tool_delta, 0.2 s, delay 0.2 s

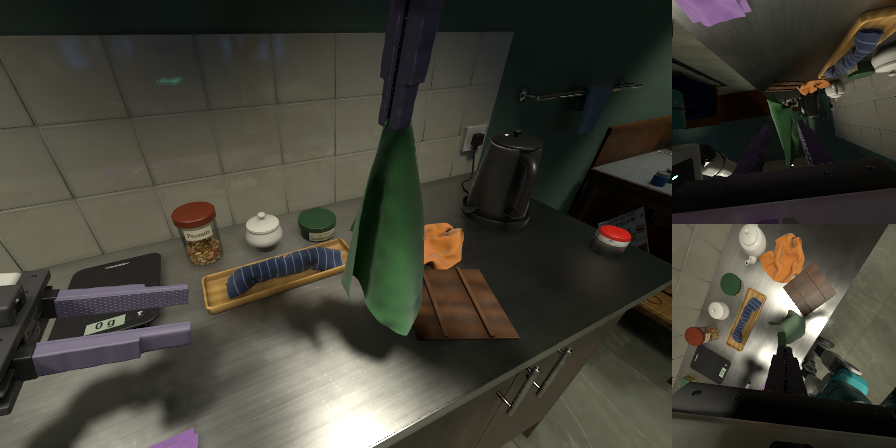R 60 74 318, -6 99 12, 70 13 -70, 2. L -176 267 228, 88 26 40, -42 0 91, 50. Base. Head -25 33. Camera 1373, 0 55 84, 100 0 0

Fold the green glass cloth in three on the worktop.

R500500500500500500502 B500500500
